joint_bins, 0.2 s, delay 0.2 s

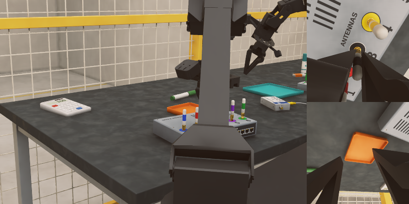R joints 39 8 103 -11 43 17, 442 -196 160, 42 17 -89, -46 89 -5, 36. L joints 52 46 52 0 83 139, 397 32 80, -1 1 -100, -100 5 1, 8. Camera -217 846 376, 69 -68 -26, -70 -71 2

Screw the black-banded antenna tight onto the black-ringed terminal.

128 128 128 128 128 128 137 128 128 128 128 129 37 0
